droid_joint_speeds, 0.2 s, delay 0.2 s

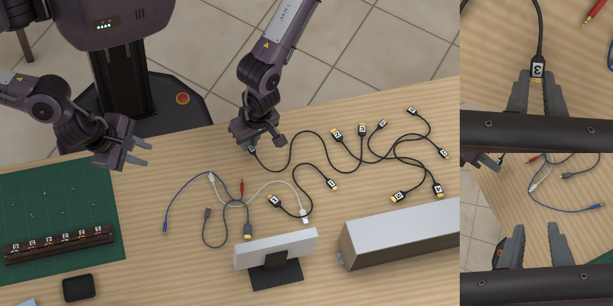R joints 130 48 -117 116 -44 31 121, 460 -51 214, 6 56 -83, 79 -54 -30, 26. L joints -53 135 41 117 -55 16 167, 431 209 44, -1 -9 -100, 19 -98 9, 15. Torso joints 638. Camera 1206 -150 1686, -42 17 -89, 34 94 2

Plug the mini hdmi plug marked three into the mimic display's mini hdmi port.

[-0.04, 0.14, -0.14, 0.27, 0.51, -0.22, -0.47, 0.77, 0.26, -0.59, 0.01, 0.02, 0.01, 0.48, -0.14, 1.00, 0.003]
